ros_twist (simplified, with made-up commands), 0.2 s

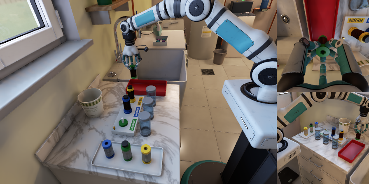R 641 -360 183, 0 1 -100, 87 50 0, 33, tips 0 -24 145, 23 -7 145, 14 19 146, -14 20 145, -23 -8 146. Base. Camera 479 557 650, 12 -80 -59, -99 -9 -8

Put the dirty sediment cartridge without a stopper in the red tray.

twist: {linear: {x: -0.004, y: -0.037, z: -0.224}, angular: {x: 0.00, y: 0.00, z: 0.00}}
gripper: {position: 0.018}
thumb: {thumb_x: 0.000, thumb_y: 0.000, thumb_z: 0.000}
index: {index_x: -0.005, index_y: -0.006, index_z: 0.000}
middle: {middle_x: -0.003, middle_y: -0.005, middle_z: -0.008}
ring: {ring_x: 0.000, ring_y: 0.000, ring_z: 0.000}
little: {little_x: 0.000, little_y: 0.000, little_z: 0.000}
cmd_vel: {linear: {x: 0.000, y: 0.000}, angular: {z: 0.00}}
